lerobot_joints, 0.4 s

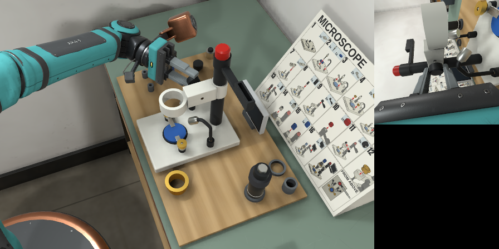R joints -53 4 113 -83 93 22, 583 329 176, 73 -67 -8, -13 -2 -99, 31. Camera 488 -284 864, 8 57 -82, 99 -14 -1
{"j1.pos": -53.3, "j2.pos": 4.2, "j3.pos": 113.3, "j4.pos": -83.4, "j5.pos": 93.1, "j6.pos": 22.3, "grip.pos": 28}

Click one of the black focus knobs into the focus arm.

{"j1.pos": -52.8, "j2.pos": 3.8, "j3.pos": 113.8, "j4.pos": -83.5, "j5.pos": 92.7, "j6.pos": 22.3, "grip.pos": 19}
